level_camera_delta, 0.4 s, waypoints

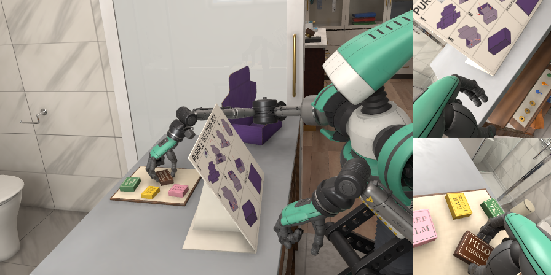R -195 619 1203, 0 100 -1, -95 0 -31, 41, tips 15 17 124, 23 73 125, 6 73 125, -10 40 63, -21 40 56. L 164 545 690, 2 100 -1, 79 -2 -61, 40, tips 15 -19 125, 24 -74 125, 7 -74 125, -10 -40 66, -21 -39 59. Base. Camera 645, -3 38 93, 100 8 0

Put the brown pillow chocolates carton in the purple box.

R501478504500499500485t500512498i499493499m500493498r500500496l500501497 L500500500500500500499t500500500i500500500r500500500l501500499 B500500500
